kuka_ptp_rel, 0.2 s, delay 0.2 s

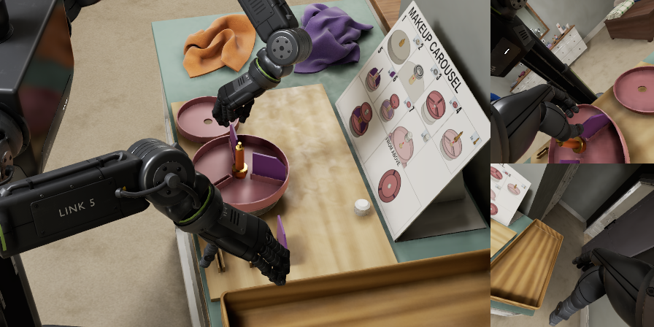R joints -4 118 16 121 95 -55 44, 462 -319 378, 0 0 -100, 100 0 0, 81, tips 13 -10 103, 18 89 104, 3 90 105, -11 90 102, -24 88 86. L joints 111 38 -138 97 139 -79 -132, 401 216 155, -3 0 -100, 97 25 -3, 19, tips 12 -24 104, 20 -55 105, 5 -55 105, -8 -35 54, -18 -33 48. Torso joints 831. Base. Camera 517 -969 1205, -6 71 -70, 100 8 0

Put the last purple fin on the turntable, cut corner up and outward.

R: PTP_REL {A1 0.15, A2 -0.13, A3 -0.13, A4 0.05, A5 -0.05, A6 -0.04, A7 -0.05}
L: PTP_REL {A1 -5.27, A2 4.96, A3 8.75, A4 2.56, A5 -3.97, A6 8.15, A7 18.74}
L: GRIP(19.2)
L: SET_ring({ring_x 0.0, ring_y 1.0, ring_z 0.8})
